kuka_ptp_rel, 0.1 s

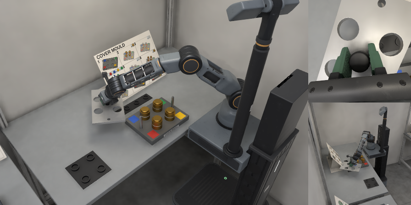R joints -49 45 73 -41 46 79, 539 416 1025, 59 -4 -81, -9 -100 -1, 33. Torso joints 544. Base. Camera -421 1027 1967, 54 -53 -65, -70 -72 1

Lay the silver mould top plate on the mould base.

PTP_REL {A1 -0.42, A2 -2.15, A3 3.04, A4 -0.33, A5 1.82, A6 4.36}
GRIP(0.0)
